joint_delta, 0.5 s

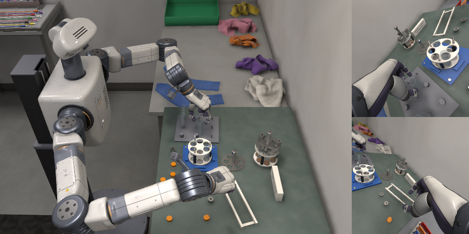R joints 85 75 -70 88 118 -66 -20, 559 -376 183, 0 30 -95, 82 55 18, 21, tips 15 22 125, 15 71 126, 7 44 74, -10 40 66, -22 39 59. L joints 80 35 -75 118 55 -84 61, 510 44 91, -1 0 -100, -94 34 0, 23, tips 15 -21 124, 15 -73 125, 6 -43 74, -10 -40 66, -22 -39 59. Torso joints 624. Camera 495 -1081 1069, -6 76 -65, 100 4 -4

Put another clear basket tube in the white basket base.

R500500500500500500500499t500500499i500500500m500500500r500500500l501499499 L494501497501492503502493t500495500i500505500m500500500r500500500l500500500
